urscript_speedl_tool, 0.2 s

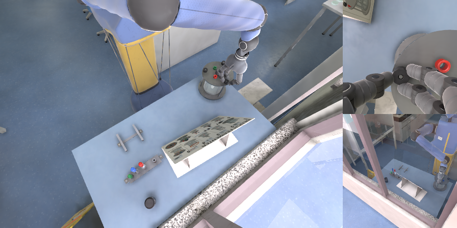R 326 731 560, 0 100 1, -63 -1 77, 11, tips 0 -21 175, 15 19 178, -15 7 177. Base. Camera 922, 0 90 43, 100 0 0

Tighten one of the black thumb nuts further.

speedl(in_tool([-0.001, -0.008, 0.000, -0.01, 0.00, 1.78]), a=5)
rq_move(254)
set_thumb([0.000, 0.000, 0.000])
set_index([0.000, 0.000, 0.000])
set_middle([0.000, 0.000, 0.000])
set_base([0.000, 0.000, 0.00])
